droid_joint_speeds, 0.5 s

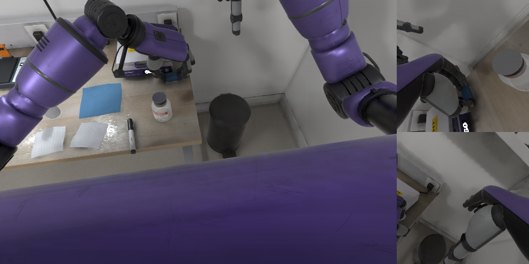R joints 57 18 -29 103 24 -108 33, 851 -233 227, 0 0 -100, 100 0 0, 168, tips 26 -18 216, 37 182 218, 7 183 219, -22 184 213, -49 181 180. L joints 54 18 -51 96 56 -72 -35, 780 -6 32, 29 2 -96, -8 100 0, 46, tips 26 -45 218, 41 -117 220, 11 -118 219, -17 -71 114, -37 -69 103. Torso joints 393. Camera 129 -11 663, 51 -8 -86, -15 -99 0

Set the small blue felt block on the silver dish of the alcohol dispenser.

[0.00, 0.00, 0.00, 0.00, 0.00, 0.00, 0.00, 0.00, 0.000, 0.000, 0.000, 0.000, 0.000, 0.000, 0.000, 0.000, 0.000, 0.000, 0.000, 0.000, 0.000, 0.000, 0.000, 0.02, 0.00, 0.01, 0.04, 0.01, -0.04, 0.04, 0.82, 0.000, -0.010, -0.004, -0.001, 0.007, -0.003, 0.000, 0.008, -0.002, 0.000, -0.001, -0.014, 0.001, -0.003, -0.012, 0.000]
